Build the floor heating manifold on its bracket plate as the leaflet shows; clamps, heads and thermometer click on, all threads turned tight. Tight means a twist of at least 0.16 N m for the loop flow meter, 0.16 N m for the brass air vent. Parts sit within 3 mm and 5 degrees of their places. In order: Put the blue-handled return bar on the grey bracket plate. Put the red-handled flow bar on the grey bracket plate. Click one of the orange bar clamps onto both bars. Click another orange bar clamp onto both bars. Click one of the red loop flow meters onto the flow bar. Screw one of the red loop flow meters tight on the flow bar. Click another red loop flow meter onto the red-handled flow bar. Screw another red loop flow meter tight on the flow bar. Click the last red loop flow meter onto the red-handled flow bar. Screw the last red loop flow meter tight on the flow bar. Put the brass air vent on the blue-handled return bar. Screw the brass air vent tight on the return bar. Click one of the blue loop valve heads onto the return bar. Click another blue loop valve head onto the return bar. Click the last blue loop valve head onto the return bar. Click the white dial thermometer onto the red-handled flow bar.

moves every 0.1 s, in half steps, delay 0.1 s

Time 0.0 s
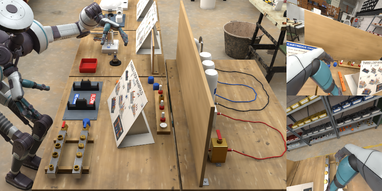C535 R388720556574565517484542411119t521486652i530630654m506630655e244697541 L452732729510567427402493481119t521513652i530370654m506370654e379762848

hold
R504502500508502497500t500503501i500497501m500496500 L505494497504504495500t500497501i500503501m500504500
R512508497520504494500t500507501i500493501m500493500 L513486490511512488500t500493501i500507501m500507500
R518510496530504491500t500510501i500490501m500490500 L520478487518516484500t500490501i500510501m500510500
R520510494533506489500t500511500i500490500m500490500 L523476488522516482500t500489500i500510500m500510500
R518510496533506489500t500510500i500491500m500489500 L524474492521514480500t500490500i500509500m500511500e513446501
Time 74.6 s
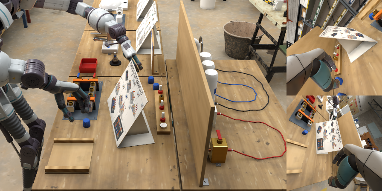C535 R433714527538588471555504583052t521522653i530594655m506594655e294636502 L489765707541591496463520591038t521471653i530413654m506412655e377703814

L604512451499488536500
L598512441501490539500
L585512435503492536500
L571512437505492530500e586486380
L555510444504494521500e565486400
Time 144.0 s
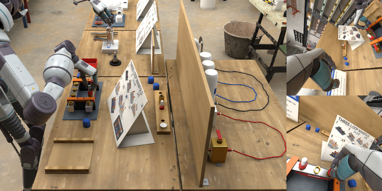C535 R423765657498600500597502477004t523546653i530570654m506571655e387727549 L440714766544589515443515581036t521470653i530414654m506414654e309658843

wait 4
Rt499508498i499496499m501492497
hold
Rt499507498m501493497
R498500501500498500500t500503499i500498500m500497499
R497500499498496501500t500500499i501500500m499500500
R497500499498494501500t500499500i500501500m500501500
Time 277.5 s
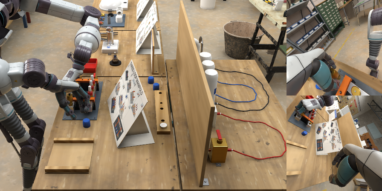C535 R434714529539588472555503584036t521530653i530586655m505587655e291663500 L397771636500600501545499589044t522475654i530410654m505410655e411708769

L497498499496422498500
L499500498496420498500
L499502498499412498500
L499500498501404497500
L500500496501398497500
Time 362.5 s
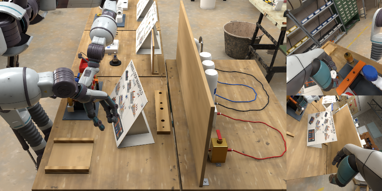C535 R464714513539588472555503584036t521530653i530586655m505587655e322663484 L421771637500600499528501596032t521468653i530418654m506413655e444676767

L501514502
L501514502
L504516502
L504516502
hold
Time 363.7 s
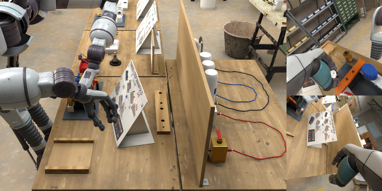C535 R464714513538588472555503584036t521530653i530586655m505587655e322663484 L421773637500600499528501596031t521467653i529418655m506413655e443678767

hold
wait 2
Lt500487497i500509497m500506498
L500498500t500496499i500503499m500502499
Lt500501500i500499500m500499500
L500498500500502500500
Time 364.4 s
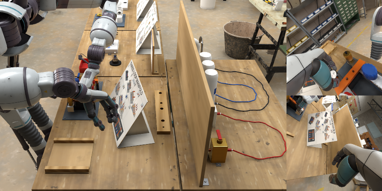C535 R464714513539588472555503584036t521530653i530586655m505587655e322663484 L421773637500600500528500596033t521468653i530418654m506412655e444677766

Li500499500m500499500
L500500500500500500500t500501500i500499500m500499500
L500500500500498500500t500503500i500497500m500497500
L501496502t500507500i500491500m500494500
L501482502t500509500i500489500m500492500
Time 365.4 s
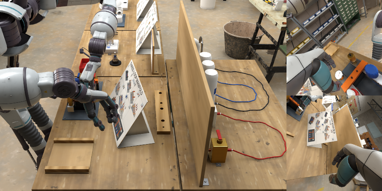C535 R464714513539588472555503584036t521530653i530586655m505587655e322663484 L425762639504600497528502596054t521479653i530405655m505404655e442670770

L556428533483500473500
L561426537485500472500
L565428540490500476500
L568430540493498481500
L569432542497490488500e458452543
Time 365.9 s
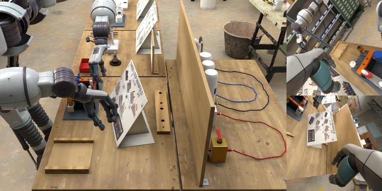C535 R464714513539588472555503584036t521530653i530586655m505587655e322663484 L443742648526595484529508595054t521479653i530405655m506404655e431659787

L569434546497482492500e456458539
L568436549495472496500e451472542
L567440555493462497500e447488547
L568442559491456496500e443498548
L565446563489452497500
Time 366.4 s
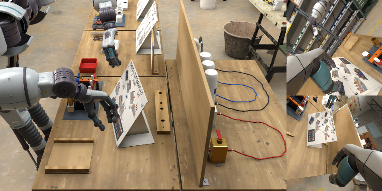C535 R464714513538588472555503584036t521530653i530586655m505587655e322663484 L461725661535593487506511599054t521479653i530405655m505404655e418650799

L564450569487448499500
L563460574488448500500
L559466579489452497500
L551474581489456493500
L539488577492464491500e445522532
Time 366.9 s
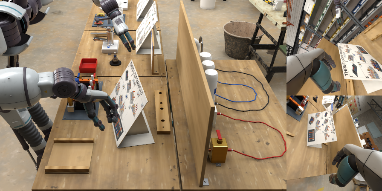C535 R464714513539588472555503584036t521530653i530586655m505587655e322663484 L478714681540592494462522590054t521479653i530405655m505404655e402654810

L527498570492474491500e447518528
L518510559494482490500e449520525
L511516547495488492500
L505510527
hold
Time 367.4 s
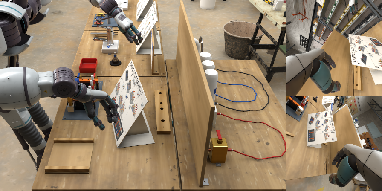C535 R464714513539588472555503584036t521530653i530586655m505587655e321663484 L484714697547588496448531579054t521479653i530405655m505404655e388659817

hold
hold
hold
hold
hold
hold
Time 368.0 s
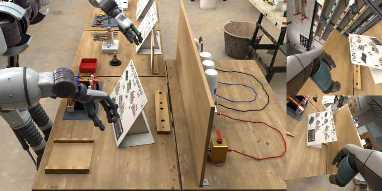C535 R464714513538588472555503584036t521530653i530586655m505587655e322663484 L484715697547588497448531580054t521479653i530405655m506404655e387660818

hold
hold
hold
hold
hold
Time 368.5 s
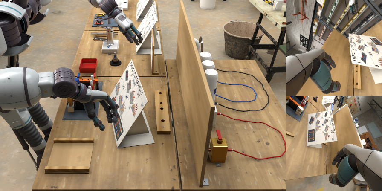C535 R464714513538588472555503584036t521530653i530586655m505587655e322663484 L484715697547588497448531580054t521479653i530405655m506404655e387660818

hold
hold
hold
hold
hold
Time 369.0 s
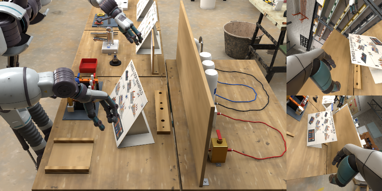C535 R464714513539588472555503584036t521530653i530586655m505587655e322663484 L484715697547588497448531580054t521479653i530405655m506404655e387660818

done
